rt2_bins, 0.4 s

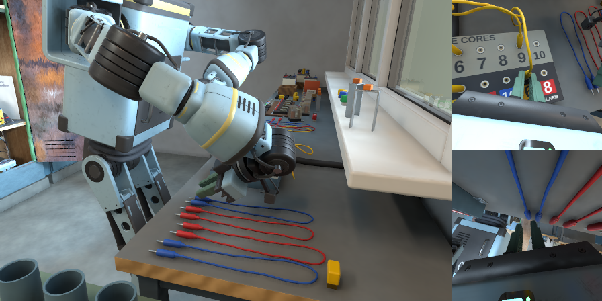R 342 -329 36, -79 21 -57, 6 -91 -41, 17. L 380 -142 56, 60 -25 -76, -39 -92 0, 11. Base. Camera 559 -946 347, -25 92 -32, 96 26 2

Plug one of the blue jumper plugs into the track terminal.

0 128 129 122 143 130 127 215 128 128 130 128 128 128 255 128 128 128
